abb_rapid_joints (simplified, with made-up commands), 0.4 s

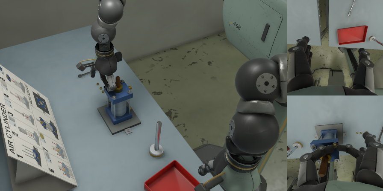R joints 117 30 -128 100 -63 19 -112, 549 -194 155, 0 0 -100, -1 -100 0, 5, tips 0 -12 129, 23 78 145, 0 11 131, -23 79 145. L joints -33 139 32 91 -77 39 -147, 536 401 341, 0 0 -100, 0 -100 0, 126, tips 0 76 145, 23 -74 147, 0 -74 147, -23 -74 147. Torso joints 817. Base. Camera 866 606 996, -35 -60 -72, -88 47 4
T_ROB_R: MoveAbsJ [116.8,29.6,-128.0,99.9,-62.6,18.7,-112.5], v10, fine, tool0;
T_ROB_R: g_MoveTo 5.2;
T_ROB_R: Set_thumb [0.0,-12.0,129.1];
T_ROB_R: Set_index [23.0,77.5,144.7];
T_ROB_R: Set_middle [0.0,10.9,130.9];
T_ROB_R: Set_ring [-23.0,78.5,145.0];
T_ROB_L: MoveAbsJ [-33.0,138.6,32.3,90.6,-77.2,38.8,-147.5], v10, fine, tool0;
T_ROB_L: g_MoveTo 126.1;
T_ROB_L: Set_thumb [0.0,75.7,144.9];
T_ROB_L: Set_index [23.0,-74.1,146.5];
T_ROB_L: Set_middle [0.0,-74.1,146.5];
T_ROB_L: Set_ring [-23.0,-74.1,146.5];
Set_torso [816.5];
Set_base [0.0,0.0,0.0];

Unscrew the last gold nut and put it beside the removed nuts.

T_ROB_R: MoveAbsJ [115.3,30.5,-125.5,99.4,-65.0,17.9,-97.7], v30, fine, tool0;
T_ROB_R: g_MoveTo 7.4;
T_ROB_R: Set_thumb [0.0,-13.0,129.1];
T_ROB_R: Set_index [23.0,77.6,144.6];
T_ROB_R: Set_middle [0.0,11.9,130.9];
T_ROB_R: Set_ring [-23.0,78.4,145.1];
Set_base [0.0,0.1,0.0];
